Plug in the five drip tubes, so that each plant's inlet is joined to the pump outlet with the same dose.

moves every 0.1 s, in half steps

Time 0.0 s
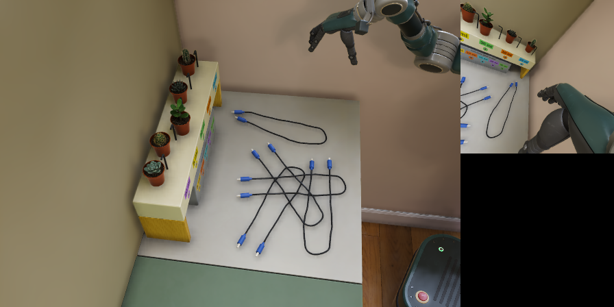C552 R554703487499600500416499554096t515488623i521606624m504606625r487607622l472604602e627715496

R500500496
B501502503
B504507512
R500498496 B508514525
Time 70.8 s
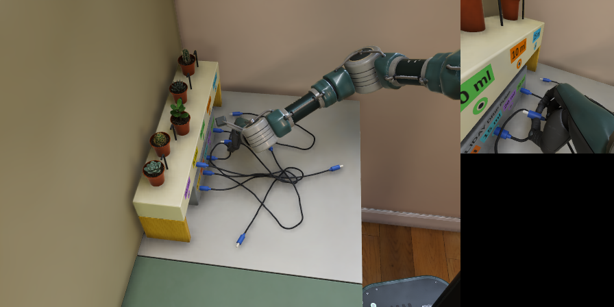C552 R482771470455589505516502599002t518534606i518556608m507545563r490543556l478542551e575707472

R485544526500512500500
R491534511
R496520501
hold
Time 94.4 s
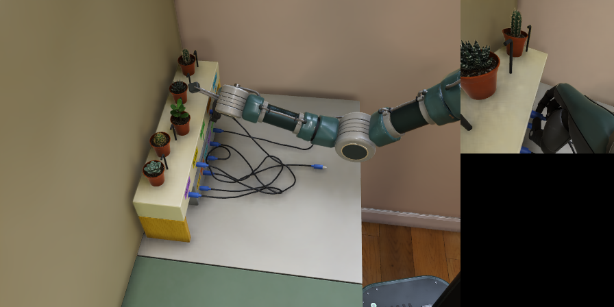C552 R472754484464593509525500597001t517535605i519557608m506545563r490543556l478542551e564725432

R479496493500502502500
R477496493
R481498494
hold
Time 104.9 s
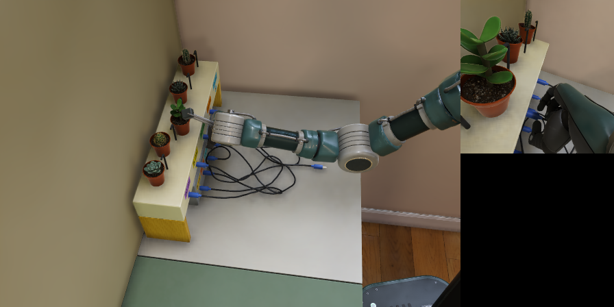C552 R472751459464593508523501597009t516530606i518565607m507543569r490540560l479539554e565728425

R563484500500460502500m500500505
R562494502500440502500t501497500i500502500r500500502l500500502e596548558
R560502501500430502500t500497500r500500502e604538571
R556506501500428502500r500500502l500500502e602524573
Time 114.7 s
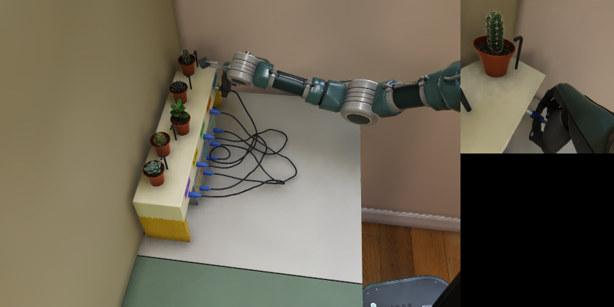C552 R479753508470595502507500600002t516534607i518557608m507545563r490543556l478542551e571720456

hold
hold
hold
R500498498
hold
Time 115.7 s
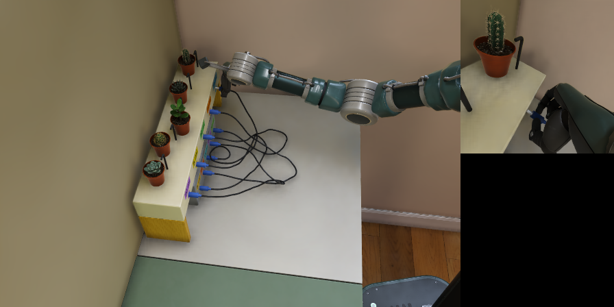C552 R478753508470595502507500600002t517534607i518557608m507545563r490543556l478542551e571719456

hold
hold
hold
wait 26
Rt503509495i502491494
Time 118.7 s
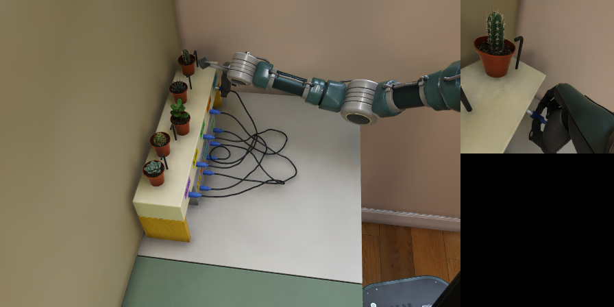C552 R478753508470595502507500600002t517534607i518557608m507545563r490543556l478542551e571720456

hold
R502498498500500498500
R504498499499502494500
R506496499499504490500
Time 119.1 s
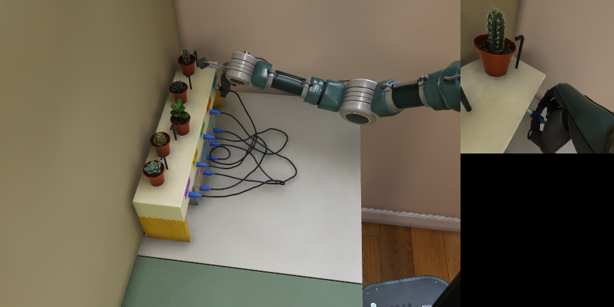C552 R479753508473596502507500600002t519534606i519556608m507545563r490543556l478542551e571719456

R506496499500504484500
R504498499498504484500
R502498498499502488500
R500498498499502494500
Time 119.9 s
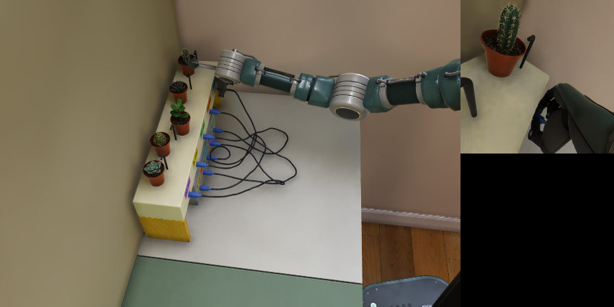C552 R478753508483599501510500599002t518534606i519557608m507545563r490543556l478542551e563713454

hold
R498496498
hold
hold
hold
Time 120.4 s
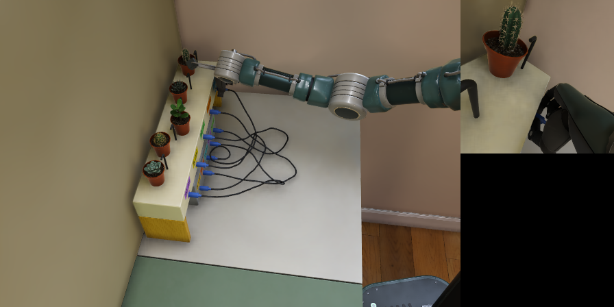C552 R477753508483599501510500599002t518534606i519557608m507545563r490543556l478542551e563712454

R496494498t501513493i503487491l501500501
R490492497500502500500t502517491i504484489
R486494496t502518490i504483488
R487494494502502502500
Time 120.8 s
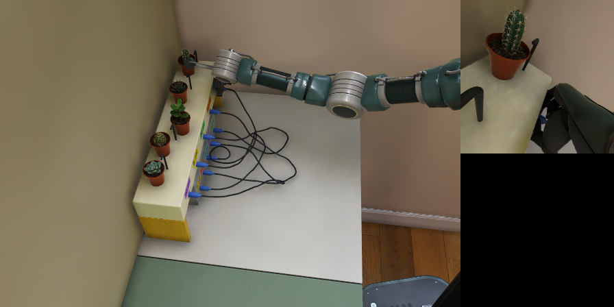C552 R476753508484599501512500599001t517535606i518557608m507545563r490543556l478542551e561710454

R485494494502502502500
R485494492500502502500
R483494492500502502500
R483492492
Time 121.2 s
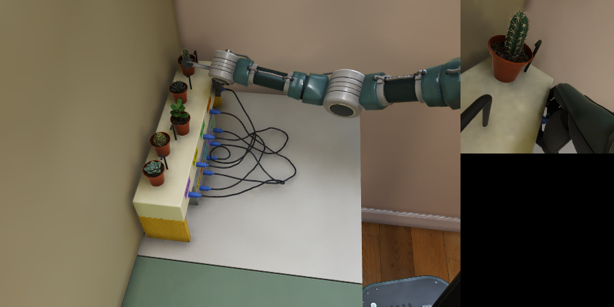C552 R475753508484599502514500599001t515535606i518557609m507545563r490543556l478542551e558708453

R483492492
hold
hold
R491494495t504513493i503486492
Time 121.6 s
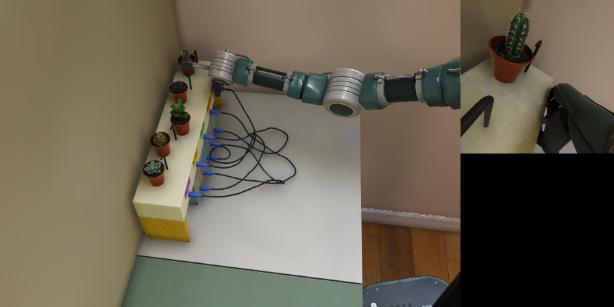C552 R474753508484599502515500599001t515535606i518557609m507545563r490543556l478542551e558707452

R495496495500500502500t501505498i501495498
R497496496t500499500i500501500
R497498496t500498500
R499500496500498498500t500497501i500501500
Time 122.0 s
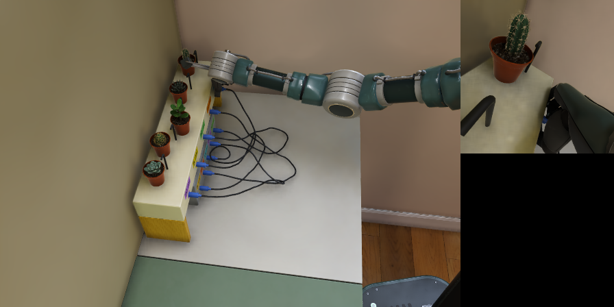C552 R474753508483599502515500599003t514534606i518560609m507545563r490543556l478542551e558708452

R502498498t500497500i500501499
R515496496t500495501i499506499m500499502r500499501l500499501
R529492493t502497500m500499505r500500503
R552486490m500498507r500499504l500499503e550540522
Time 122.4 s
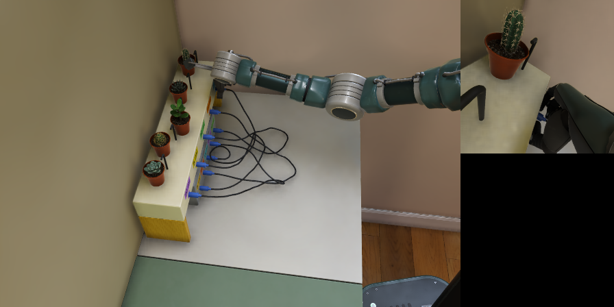C552 R477752507484599502514500599010t515530607i517565608m507544566r490543558l478541552e561711453

R574480487t502500500i500500499m500499507r500497505l501498506
R599476484m500500506r500498506
R611474481t501497500i500502500l500500503
R605476485t500491501i499508500r500500502l500500502
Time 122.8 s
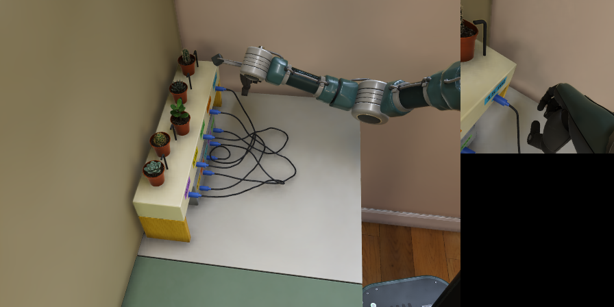C552 R498747505483599503514500599011t517528607i517566608m507544573r490541564l478540558e579723459

R584482486t500491500i499509500r500500502
R560490489t499493500
R539496491
R521498494
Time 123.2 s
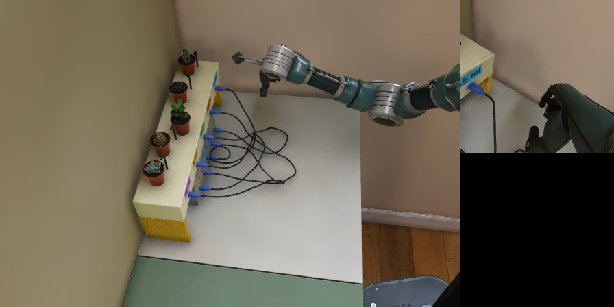C552 R510746503484599502514500599024t516520607i516574608m507544574r490540566l478539559e591728461

hold
hold
hold
hold
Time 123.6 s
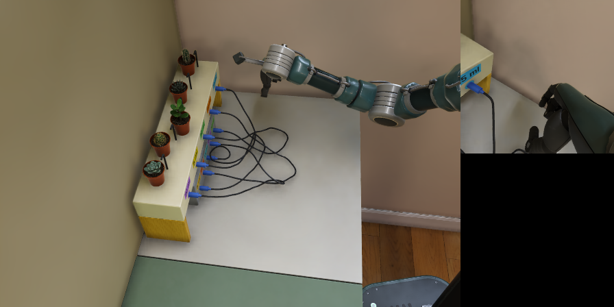C552 R510746503484599502514500599024t516520607i516574608m507544574r490540566l478539559e592728461

Rl500500501
hold
hold
hold
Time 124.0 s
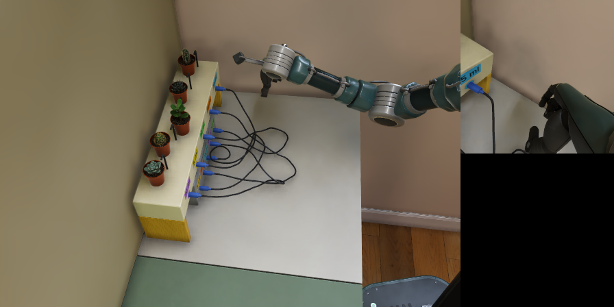C552 R510746503484599502515500599024t516520607i516574608m507544574r490540566l478539560e591728461

done
